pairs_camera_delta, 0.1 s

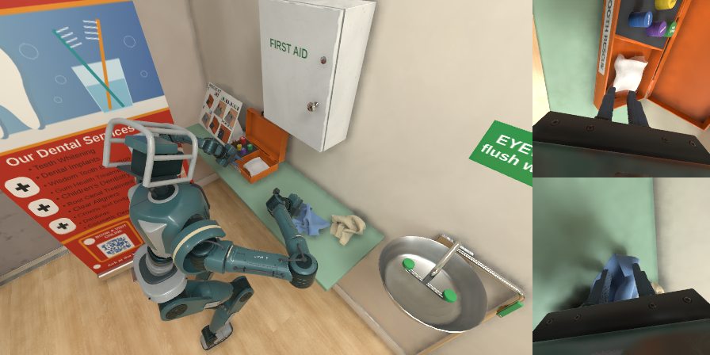R 161 149 1133, 60 21 77, 54 -82 -19, 39. L -147 -84 1300, 55 28 79, 59 -80 -13, 22. Base. Camera 935, -4 -73 -69

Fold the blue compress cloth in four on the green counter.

R: position x=+9 y=-5 z=+5 rotation rx=+0.1 ry=+0.0 rz=-0.1 | L: position x=+0 y=+0 z=+0 | base forward=+0 left=+0 turn_left=+0.0
